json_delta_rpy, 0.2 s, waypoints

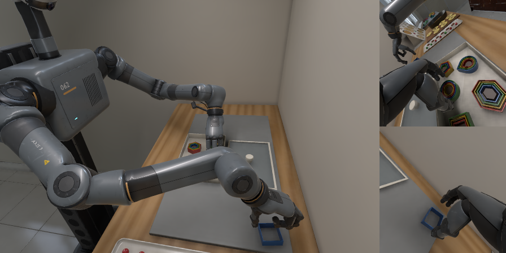R 761 -215 79, 0 0 -100, 97 24 0, 71, tips 16 3 124, 28 90 125, 6 91 125, -13 40 66. L 560 91 63, 1 0 -100, -13 99 0, 67, tips 16 -5 124, 27 -88 125, 6 -89 125, -13 -41 60. Base. Camera 671 -593 606, -23 82 -53, 97 22 -9

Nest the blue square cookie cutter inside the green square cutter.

{"right": {"position": {"x": 0.2, "y": 0.0, "z": -2.2}, "rotation": {"roll": 0.2, "pitch": -0.1, "yaw": -0.4}, "thumb": {"thumb_x": 0.1, "thumb_y": -0.3, "thumb_z": 0.0}, "index": {"index_x": 0.5, "index_y": 0.2, "index_z": 0.0}, "middle": {"middle_x": 0.0, "middle_y": 0.2, "middle_z": 0.0}, "ring": {"ring_x": -0.2, "ring_y": -0.3, "ring_z": -0.4}}, "left": {"position": {"x": 0.3, "y": 16.6, "z": 19.8}, "rotation": {"roll": 0.2, "pitch": 0.5, "yaw": 2.5}, "grip": 0.73, "thumb": {"thumb_x": 0.1, "thumb_y": 1.5, "thumb_z": -0.1}, "index": {"index_x": 0.5, "index_y": -1.0, "index_z": 0.0}, "middle": {"middle_x": 0.0, "middle_y": -1.4, "middle_z": 0.0}, "ring": {"ring_x": 0.0, "ring_y": 0.0, "ring_z": 5.0}}}
